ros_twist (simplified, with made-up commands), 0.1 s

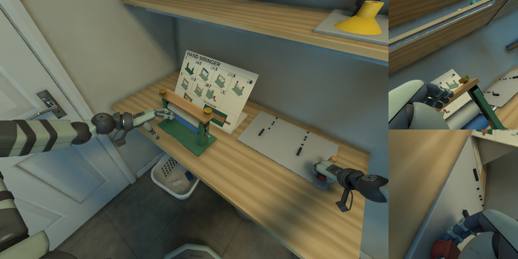R 456 -469 26, 24 -39 -89, 84 54 -2, 21, tips 13 21 104, 20 53 106, 5 54 105, -8 34 55. L 522 152 175, 11 -66 -74, -56 57 -60, 81, tips 13 10 103, 18 -89 104, 3 -89 105, -11 -90 102. Base. Camera 133 7 605, 67 6 -74, 9 -100 0

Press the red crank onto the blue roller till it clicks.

right_twist: {linear: {x: 0.000, y: 0.000, z: 0.000}, angular: {x: 0.00, y: 0.00, z: 0.00}}
right_gripper: {position: 0.002}
right_thumb: {thumb_x: 0.000, thumb_y: 0.029, thumb_z: -0.023}
right_index: {index_x: -0.005, index_y: -0.027, index_z: -0.014}
right_middle: {middle_x: 0.001, middle_y: -0.020, middle_z: -0.004}
right_ring: {ring_x: 0.000, ring_y: 0.000, ring_z: -0.014}
left_twist: {linear: {x: 0.000, y: 0.000, z: 0.000}, angular: {x: 0.00, y: 0.00, z: 0.00}}
left_gripper: {position: 0.081}
left_thumb: {thumb_x: 0.000, thumb_y: 0.000, thumb_z: 0.000}
left_index: {index_x: 0.000, index_y: 0.000, index_z: 0.000}
left_middle: {middle_x: 0.000, middle_y: 0.000, middle_z: 0.000}
left_ring: {ring_x: 0.000, ring_y: 0.000, ring_z: 0.000}
cmd_vel: {linear: {x: 0.000, y: 0.000}, angular: {z: 0.00}}
